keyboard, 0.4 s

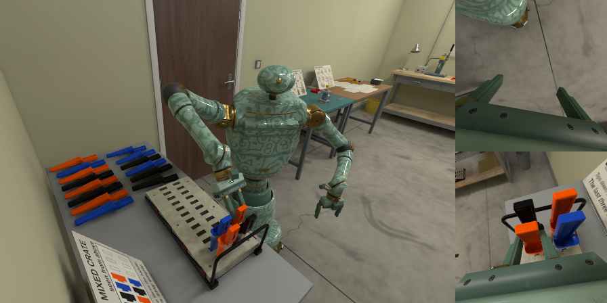R 68 553 565, 39 80 -46, -77 1 -64, 35. L 590 888 915, 0 100 0, 99 0 16, 110. Base. Camera 1515, 3 49 87, 100 -6 0

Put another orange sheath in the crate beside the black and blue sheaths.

R> f5 w1 x5
